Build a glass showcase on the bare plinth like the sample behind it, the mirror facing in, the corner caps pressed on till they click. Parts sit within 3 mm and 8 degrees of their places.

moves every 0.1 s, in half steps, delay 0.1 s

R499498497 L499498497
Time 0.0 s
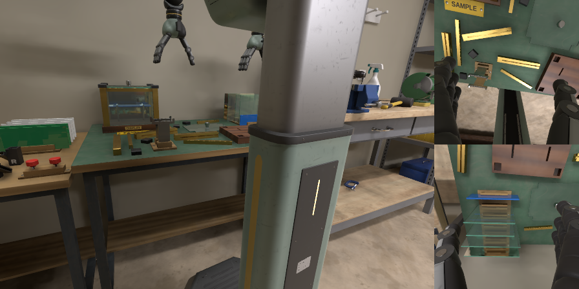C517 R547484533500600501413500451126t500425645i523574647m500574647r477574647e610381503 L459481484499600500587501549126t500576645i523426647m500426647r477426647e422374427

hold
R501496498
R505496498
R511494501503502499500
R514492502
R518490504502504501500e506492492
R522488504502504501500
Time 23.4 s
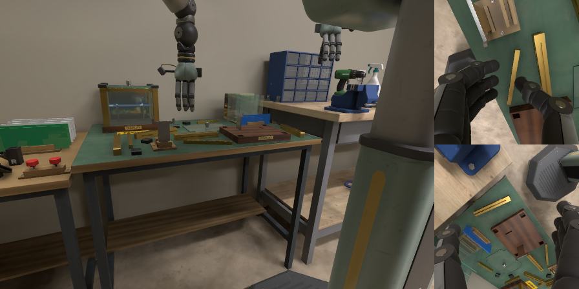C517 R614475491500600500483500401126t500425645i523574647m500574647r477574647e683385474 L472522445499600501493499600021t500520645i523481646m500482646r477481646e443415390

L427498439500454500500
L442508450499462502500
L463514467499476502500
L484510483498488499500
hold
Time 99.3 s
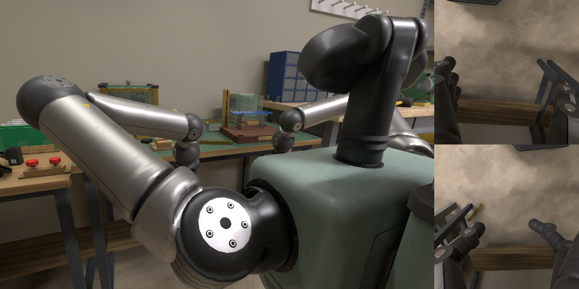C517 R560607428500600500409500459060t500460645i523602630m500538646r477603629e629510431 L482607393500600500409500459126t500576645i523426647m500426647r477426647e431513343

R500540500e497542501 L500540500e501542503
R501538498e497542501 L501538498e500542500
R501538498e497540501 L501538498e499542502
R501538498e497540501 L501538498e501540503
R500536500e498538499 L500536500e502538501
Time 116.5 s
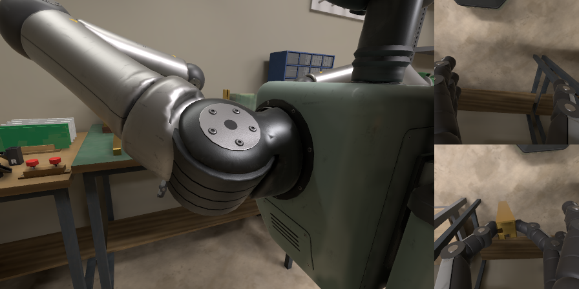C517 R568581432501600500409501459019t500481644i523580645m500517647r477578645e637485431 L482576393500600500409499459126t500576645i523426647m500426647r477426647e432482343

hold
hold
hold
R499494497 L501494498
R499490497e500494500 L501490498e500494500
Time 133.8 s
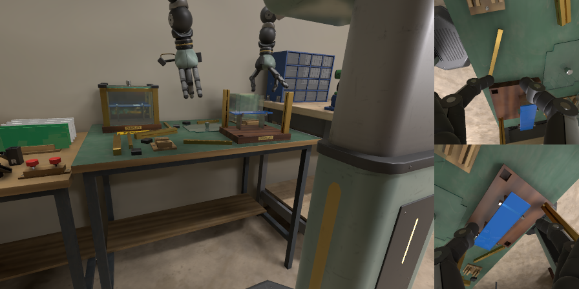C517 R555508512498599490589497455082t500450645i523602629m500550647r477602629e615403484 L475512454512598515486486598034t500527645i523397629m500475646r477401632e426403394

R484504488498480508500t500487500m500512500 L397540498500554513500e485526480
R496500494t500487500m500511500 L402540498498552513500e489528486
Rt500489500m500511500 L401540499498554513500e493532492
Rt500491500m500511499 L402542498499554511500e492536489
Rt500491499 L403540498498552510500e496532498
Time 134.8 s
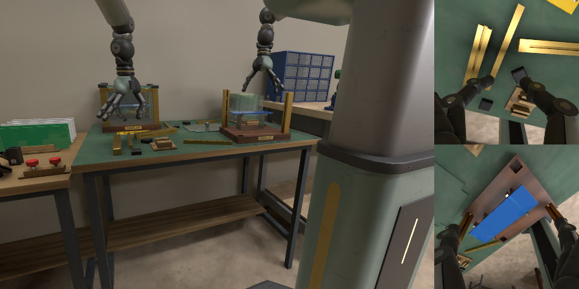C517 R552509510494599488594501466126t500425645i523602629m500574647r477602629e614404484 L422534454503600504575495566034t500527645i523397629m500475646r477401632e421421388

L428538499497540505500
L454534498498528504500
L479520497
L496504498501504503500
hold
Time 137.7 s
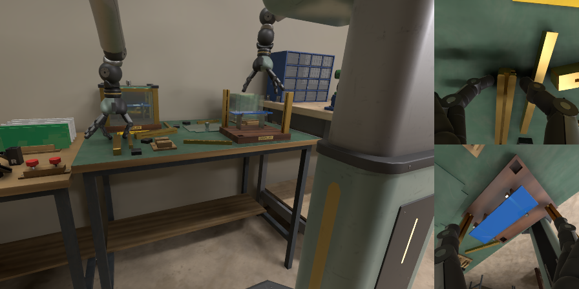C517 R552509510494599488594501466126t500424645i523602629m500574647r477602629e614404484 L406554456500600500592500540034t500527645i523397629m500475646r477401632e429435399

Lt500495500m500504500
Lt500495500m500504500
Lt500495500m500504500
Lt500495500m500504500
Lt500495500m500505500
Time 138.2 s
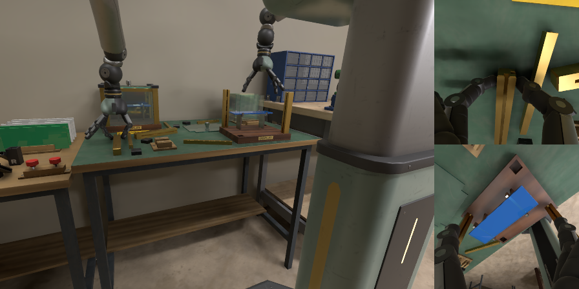C517 R552509510494599488594501466126t500424645i523602629m500574647r477602629e614404484 L406554456500600500592500540022t500520645i523397629m500480646r477401633e429435400

Lt500498499i500501501m500504499
L502494496t500495498i500505504m500509497r500498499
L504472491t500492497i500506505m500513495r500502502
L507444486t500492497i500506505r500505504
L510426478t500491497i500506505m500513495r500507505
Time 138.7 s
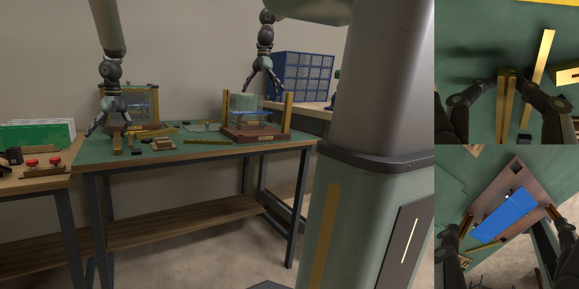C517 R552509511494599488594501466126t500424645i523602629m500574647r477602629e614404484 L406550455500600500592500540019t500519645i523401632m500482646r477402633e428433398

L516418472i500506505r500507505
L518418467498500499500i500507505r500506504
L520422458i500507504r500507504e474462448
L521428450i500506504r500506504e473474436
L524436445i500507504r500506503e477472436
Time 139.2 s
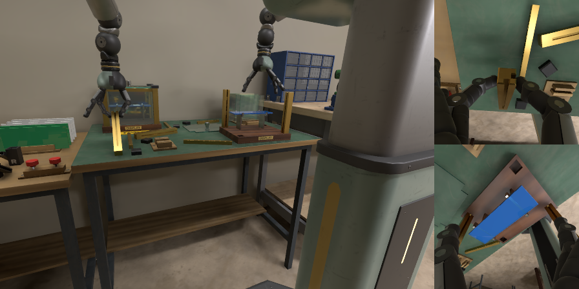C517 R552509510494599488594501466126t500424645i523602629m500574647r477602629e614404484 L410529446500600500592500540019t500519645i523411640m500482646r477412640e419418384

L529442439i500507504r500505503e483472439
L532448433i500504502e484480435
L533454425i500503502r500503502e486484427
L534462423i500503501r500502501
L534460428
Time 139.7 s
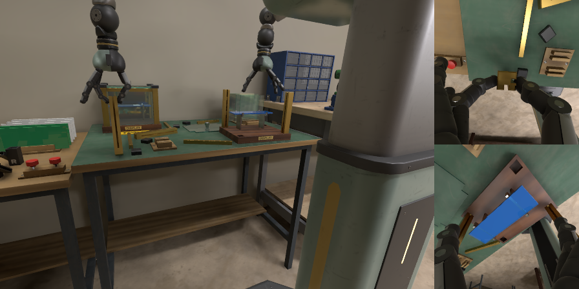C517 R552509510494599488594501466126t500424645i523602629m500574647r477602629e614404484 L418515428499600500592500540019t500519645i523418643m500482646r477418644e414412363

L531452435
L525450448i500502501
L519454460
L512472479
L506490492
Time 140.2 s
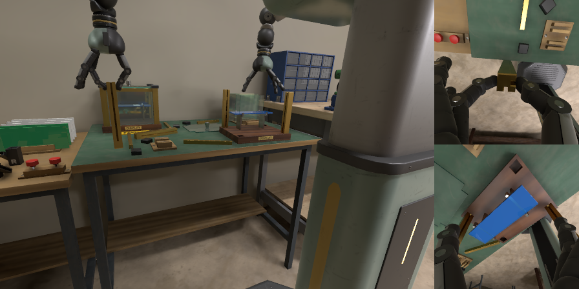C517 R552509510494599488594501466126t500424645i523602629m500574647r477602629e614404484 L424504414499600500592501540019t500519645i523422645m500482646r477419644e413412345

hold
hold
L531496510499488502500t500489496i500499499m500516494
L560494522498476504500t500482493i500498499m500525489r500499499
L581492534497468505500t500479491i500499499m500530485e502476576
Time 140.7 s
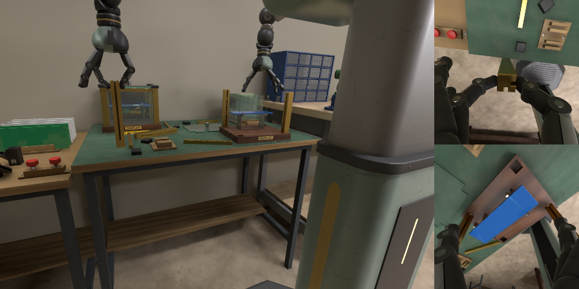C517 R552509510495599488594501466126t500424645i523602629m500574647r477602629e614404484 L428503415499600499589501546019t500519645i523422645m500482646r477419644e413411346

L594494540497462505500m500531485r500501500e508470595
L599494543499460506500i500501500r500502501e516472605
L597494542499460506500r500503501e525470610
L598492540499460506500e541462619
L597492539501460507500e548468614
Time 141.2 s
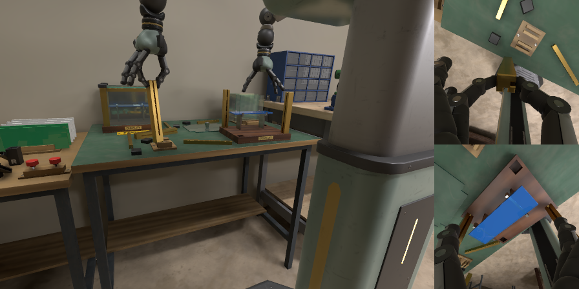C517 R552509511495599488594501466126t500424645i523602629m500574647r477602629e614404484 L453502426493600496567507573018t500518645i523422645m500483646r477421645e417404371

L597494542502460505500e560470612
L597494542502460505500e570468609
L596494541501460507500e574478601
L597494542501460507500e586482598
L596494541503462508500e591480588
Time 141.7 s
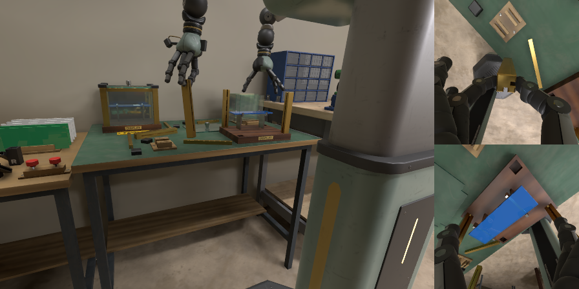C517 R552509510494599488594501466126t500424645i523602629m500574647r477602629e614404484 L479501438488599494535510593018t500518645i523422645m500483646r477422645e433396402

L596492541505462509500e593488580
L597494539503460508500e599490571
L594494540504460506500e602488560
L595494543506460507500e603498553
L594494540505462509500e605502545
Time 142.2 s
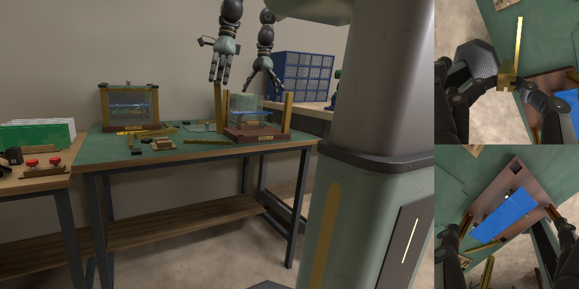C517 R552509511494599488594501466126t500424645i523602629m500574647r477602629e614404484 L506500450483598491498508600018t500518645i523422645m500483646r477422645e460391423

L595496538505462509500e614500539
L588496538507464508500e605508530
L570502531506472507500e581514521
L542508518503482504500
L521510508502490501500
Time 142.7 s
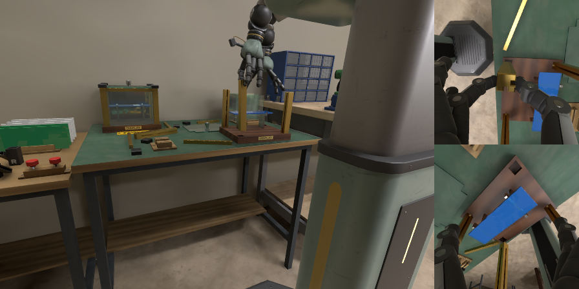C517 R553509511494599488594501466126t500424645i523602629m500574647r477602629e614404484 L528500460478597489467503594017t500518645i523422645m500483646r477422645e488393433

L504506500
L497504496
L497504496
L499502497
L501500498502500501500
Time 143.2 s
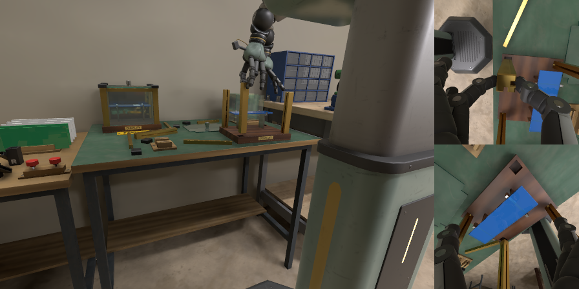C517 R552509511494599488594501466126t500424645i523602629m500574647r477602629e614404484 L530502461479597489464503593017t500518645i523422645m500483646r477422645e491395434

hold
hold
hold
hold
L498498495
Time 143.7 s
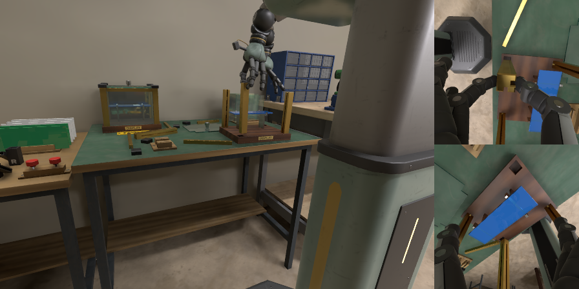C517 R552509511494599488594501466126t500424645i523602629m500574647r477602629e614404484 L530503461478597490464502593017t500518645i523422645m500483646r477422645e491395434

L496498494
hold
hold
hold
L495500496
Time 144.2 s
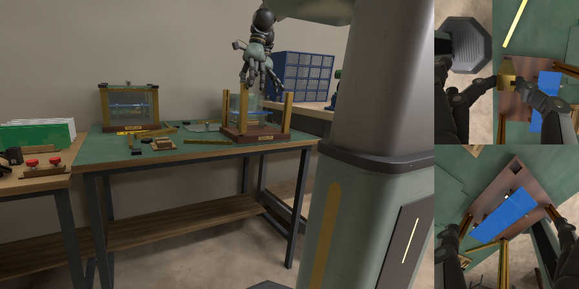C517 R552509511494599488594501466126t500424645i523602629m500574647r477602629e614404484 L529503461478597490464502593017t500518645i523422645m500483646r477422645e491395434

L493504497500502500500
L493506497
L494506495
L494502495
L495502496
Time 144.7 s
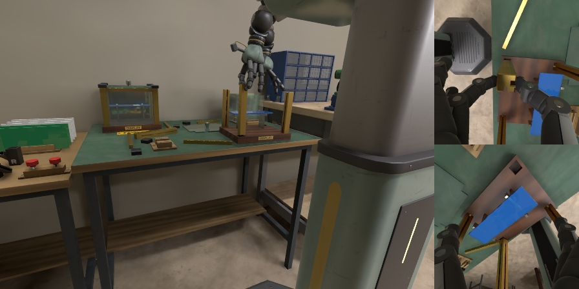C517 R552509511494599488594501466126t500424645i523602629m500574647r477602629e614404484 L528504460478597490465502594017t500518645i523422645m500483646r477422645e490396434

L497504496
L499508497
L499510497
L499510497
hold
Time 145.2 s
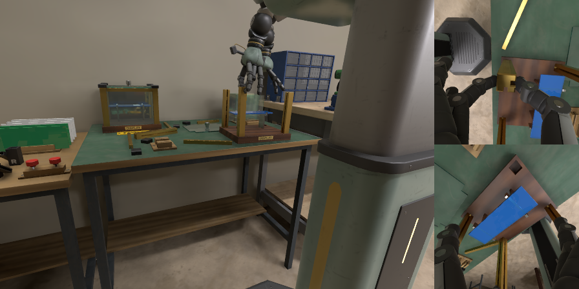C517 R552509511494599488594501466126t500424645i523602629m500574647r477602629e614404484 L528507461478597490465502594017t500518645i523422645m500483646r477422645e490397434

hold
hold
L503500499499502502500
L504504500498502504500
L504510500
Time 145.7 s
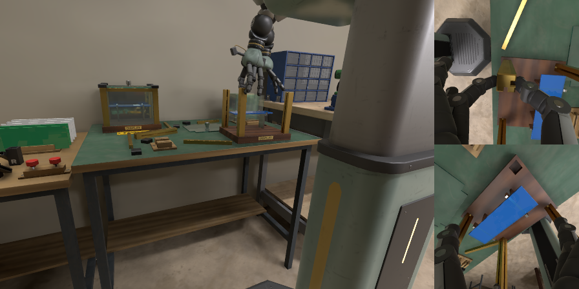C517 R552509511494599488594501466126t500424645i523602629m500574647r477602629e614404484 L528507461477597489466502594017t500518645i523422645m500483646r477422645e491398435

L501514498499500502500
L499516497
L499514497
L499508497
hold
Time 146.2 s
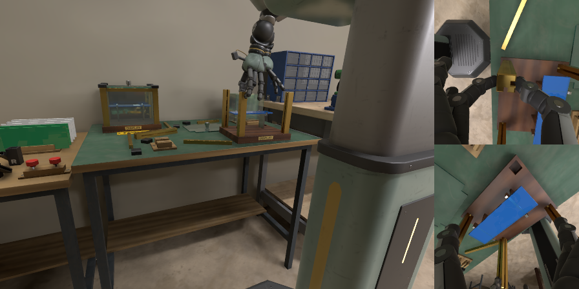C517 R552509511494599488594501466126t500424645i523602629m500574647r477602629e614404484 L529511461476596489466503594017t500518645i523422645m500483646r477422645e493401436

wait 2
Lt500489496m500516494
Lt500501500m500501500
L497500496m500499500
Lt500501500
hold
L500498496t500501500i500498499m500500499r500498499
Lt500506500i500497499m500496500r500497499
L499492497t500511500i500487493m500491500r500488494
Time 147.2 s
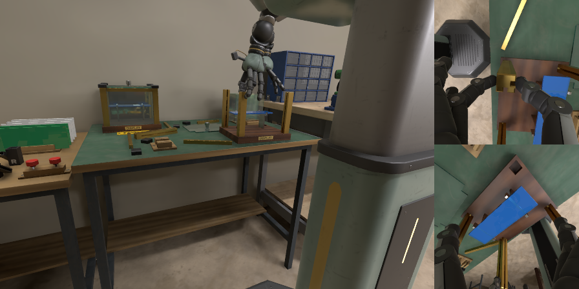C517 R552509511494599488594501466126t500424645i523602629m500574647r477602629e614404484 L529511461476596489466503594022t500520645i523422644m500480646r477422645e493401436

L499468497i500483490r500486492
L495444497t500506500i500484490m500495500r500486492
L467446509504496497500i500488491r500487491
L434466522505492494500i500492494r500490492
L412490531505488494500
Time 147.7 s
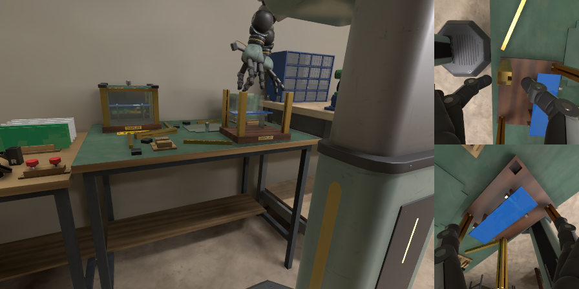C517 R553509511494599488594501466126t500424645i523602629m500574647r477602629e614404484 L526502462477597490465502594040t500530645i523403634m500472646r477404635e489395434

L401506537508486493500r500496497
L401514537508486493500i500499499r500497498e429506482
L403514536506486492500r500496496e438508482
L403512536506486492500r500498498
L400514534508486493500
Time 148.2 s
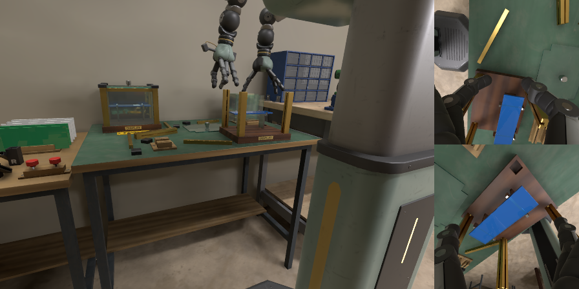C517 R552509511494599488594501466126t500424645i523602629m500574647r477602629e614404484 L501503473485599493454499589040t500530645i523398630m500472646r477399630e469395428

L401516535508486493500r500497497
L403516536505486494500
L403520536505486494500e458540487
L403524536506486492500e464550492
L407534533506486492500e473558496
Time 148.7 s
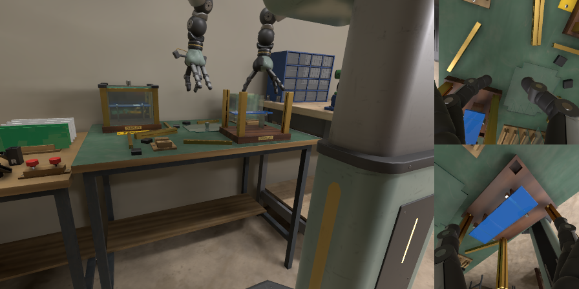C517 R552509511494599488594501466126t500424645i523602629m500574647r477602629e614404484 L474508483493600497442499582040t500530645i523399631m500472646r477400631e455401423

L415546530505488494500e486566502
L430566522504490495500
R501498498 L450582516504492497500
L473594509e525588518
L493596501
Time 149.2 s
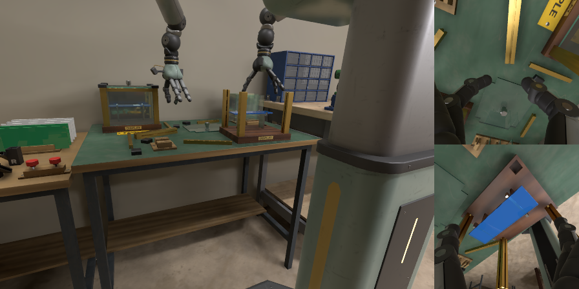C517 R552509511494599488594501466126t500424645i523602629m500574647r477602629e614404484 L453524491500600500434500575040t500530645i523399631m500472646r477400631e451418423

L500586496
L502566496
L502534496
hold
hold
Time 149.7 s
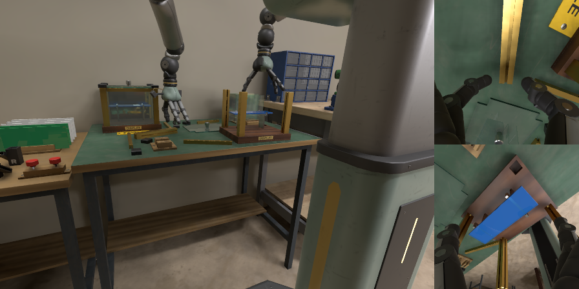C517 R552509511494599488594501466126t500424645i523602629m500574647r477602629e614404484 L452544492500600500433500575040t500530645i523399631m500472646r477400631e457434426

hold
hold
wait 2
L502496496
hold
L502498496
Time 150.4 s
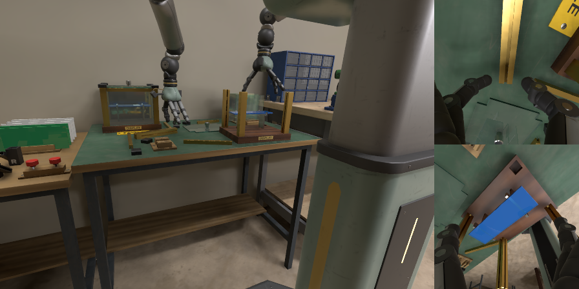C517 R552509511494599488594501466126t500424645i523602629m500574647r477602629e614404484 L452544492500600500433500574040t500530645i523399631m500472646r477400631e457434426

hold
hold
L505510503
L512522508e544546514
L513520506e542542513
L504512500498500499500e534524507
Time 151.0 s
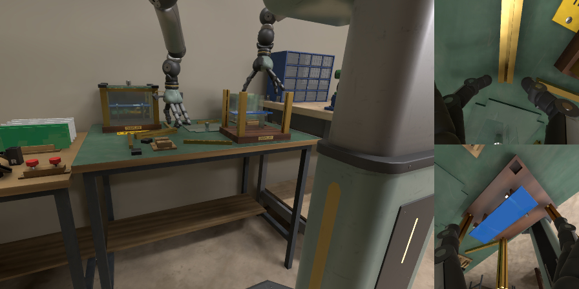C517 R552509511494599488594501466126t500424645i523602629m500574647r477602629e614404484 L454547494500600500433500574040t500530645i523399631m500472646r477400631e461438427

L502514496e531522506
L503522495e533530505
L501526494e536534504
L500524496e534532503
L501516494e527526499
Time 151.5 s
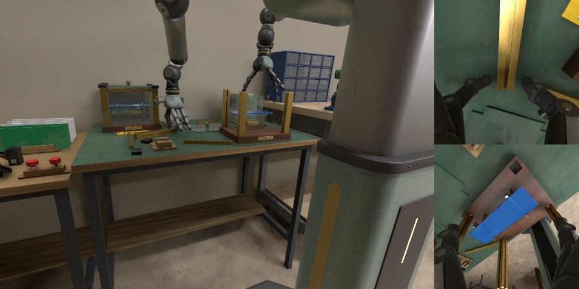C517 R552509511494599488594501466126t500424645i523602629m500574647r477602629e614404484 L454553494500600499433501574040t500530645i523399631m500472646r477400631e467444428

Le513512500
L501496494502500501500
hold
hold
hold
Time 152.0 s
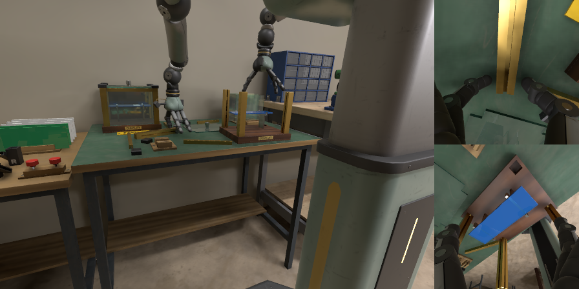C517 R552509511494599488594501466126t500424645i523602629m500574647r477602629e614404484 L454555495500600500433500575040t500530645i523399631m500472646r477400631e468446428

hold
L502498492
hold
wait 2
L499498493t500496500m500503500r500498498
Lt500495500m500504500
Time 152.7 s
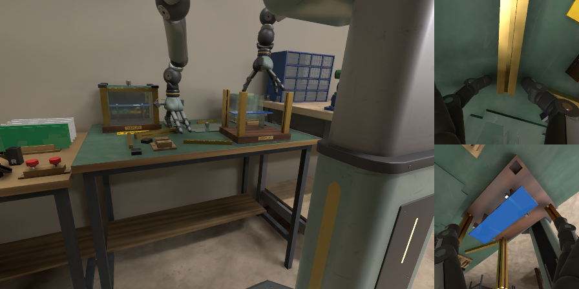C517 R552509511494599488594501466126t500424645i523602629m500574647r477602629e614404484 L454555494500600500433500575040t500530645i523399631m500472646r477400631e468446428

L502500492t500495500m500504500
Lt500495500m500504500
L501498494t500495500m500504500
Lt500495500m500504500
Lt500495500m500504500
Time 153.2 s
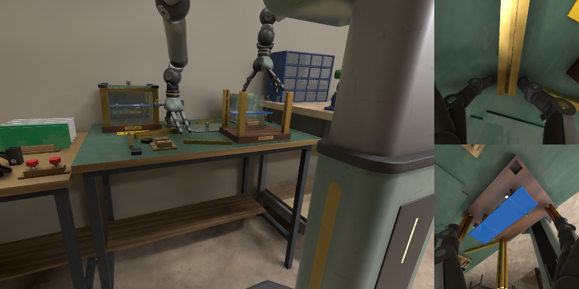C517 R552509511494599488594501466126t500424645i523602629m500574647r477602629e614404484 L454555494500600500433500575030t500524645i523399631m500477646r477400632e468446428

Lt500495500m500504500
Lt500495500m500504500
L501496494t500499500m500501500
Lt500496499i500500499m500507498r500498498
L501496494t500493497i500503503m500512496r500502501
Lt500492496i500506505m500513495r500505504
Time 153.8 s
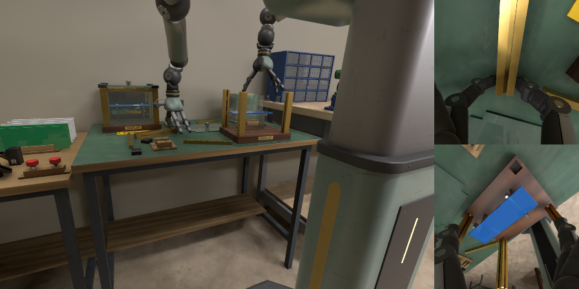C517 R552509511494599488594501466126t500424645i523602629m500574647r477602629e614404484 L454555494500600500433500575021t500519645i523399631m500480647r477401632e468446428

L501494494t500490496i500507505m500514495r500506505
Lt500491497i500507505r500504503
Li500506504r500503502
L499494493i500507504
L494472488i500507504r500502501
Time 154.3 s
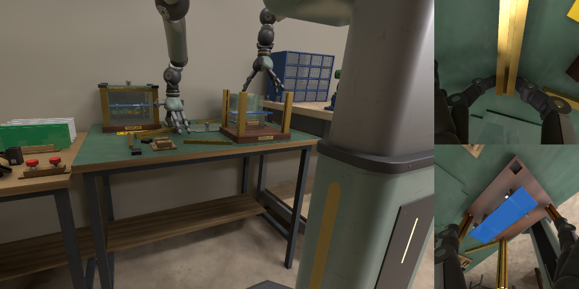C517 R552509511494599488594501466126t500424645i523602629m500574647r477602629e614404484 L454555494500600500433500575019t500518645i523409638m500482646r477409639e468445428

L490446484i500506504r500503502
L484426482i500506503r500504502
L480420477
L473418472
L469422468i500503501r500504502
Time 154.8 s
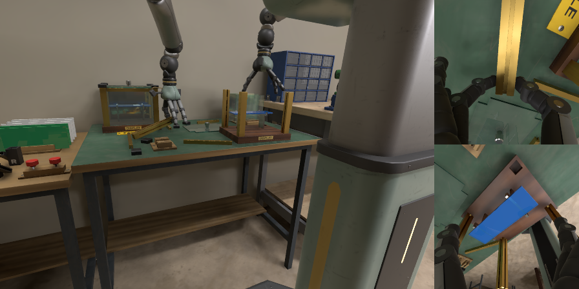C517 R552509511494599488594501466126t500424645i523602629m500574647r477602629e614404484 L451540491500600500433500575019t500518645i523419644m500482646r477414642e453432424

L461428461
L454432456i500503501r500505502
L452444453
L447450448498500499500r500503501
L442456446r500503501
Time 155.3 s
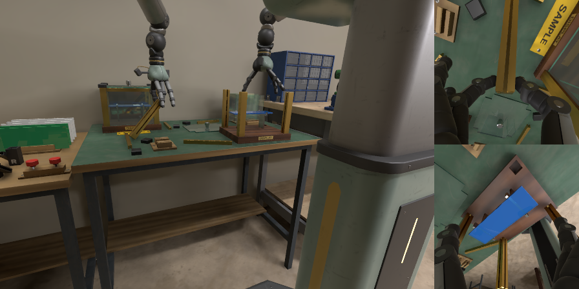C517 R552509511494599488594501466126t500424645i523602629m500574647r477602629e614404484 L440522481500600500434499575019t500518645i523422645m500482646r477420644e438418412

L442462446
L443460447
L447454448
L457452460
L468454469
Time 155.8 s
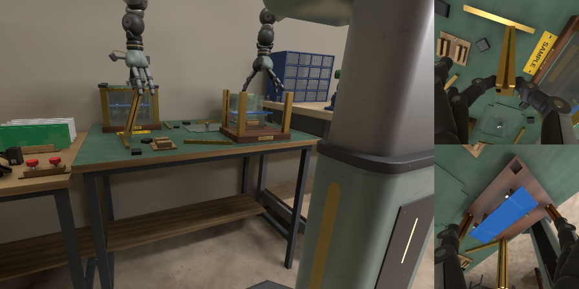C517 R552509511494599488594501466126t500424645i523602629m500574647r477602629e614404484 L424510467500600500434500575019t500518645i523423645m500482646r477422645e426411397

L486472482
L498490495
hold
hold
hold
